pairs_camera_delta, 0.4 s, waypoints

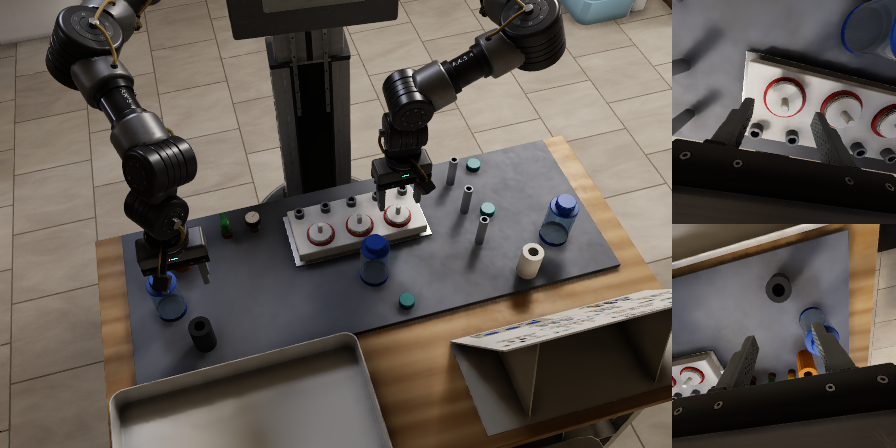R -268 101 1190, 2 59 81, -96 23 -14, 63. L 131 -49 1394, 3 59 80, -96 23 -14, 66. Base. Camera 1200, -3 -59 -81

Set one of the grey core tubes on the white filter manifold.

R: position x=+0 y=+0 z=+0 rotation rx=-0.1 ry=+0.0 rz=+0.1 | L: position x=+49 y=-59 z=+4 rotation rx=+0.2 ry=-0.1 rz=-0.2 grip=-27 | base forward=+0 left=+0 turn_left=+0.0
